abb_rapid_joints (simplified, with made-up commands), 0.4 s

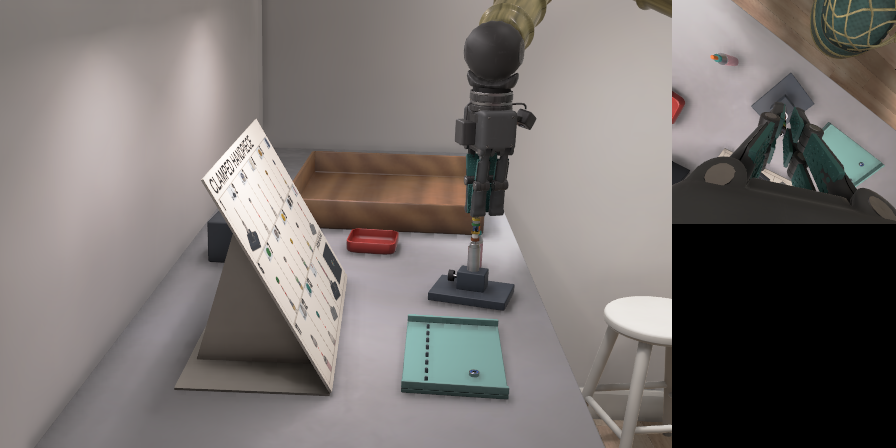R joints 135 61 38 127 -80 -70 -127, 576 -316 154, 0 0 -100, -3 100 0, 10. Torso joints 645. Camera 1080 919 497, -21 -94 -28, -98 21 2
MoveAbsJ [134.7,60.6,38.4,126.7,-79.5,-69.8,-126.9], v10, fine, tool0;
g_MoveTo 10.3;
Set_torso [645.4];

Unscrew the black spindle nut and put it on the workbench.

MoveAbsJ [133.9,61.7,39.4,126.8,-80.3,-70.9,-147.4], v20, fine, tool0;
g_MoveTo 6.5;
Set_torso [646.3];
